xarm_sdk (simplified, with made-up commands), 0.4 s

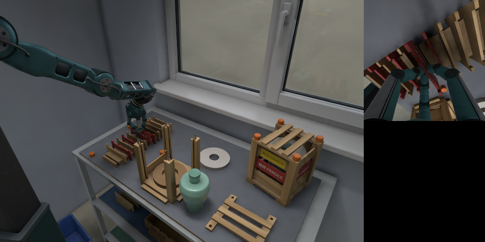R 524 -161 92, 0 0 -100, 0 -100 0, 2, tips 0 -7 150, 12 7 153, -6 4 149. Base. Camera -435 -560 775, 83 15 -53, 16 -99 -4
arm.set_servo_cartesian([523.9, -161.2, 91.9, -179.9, 0.1, -0.1])
arm.set_gripper_position(13)
arm.move_thumb(0.0, -7.4, 150.0)
arm.move_index(11.7, 6.7, 152.5)
arm.move_middle(-6.5, 3.7, 149.4)
base.move(0.0, 0.0, 0.0)

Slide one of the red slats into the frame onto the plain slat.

arm.set_servo_cartesian([523.5, -165.8, 106.2, -180.2, 0.6, -1.6])
arm.set_gripper_position(0)
arm.move_thumb(0.0, 1.0, 145.0)
arm.move_index(-6.6, -3.4, 141.4)
arm.move_middle(4.6, -2.3, 142.3)
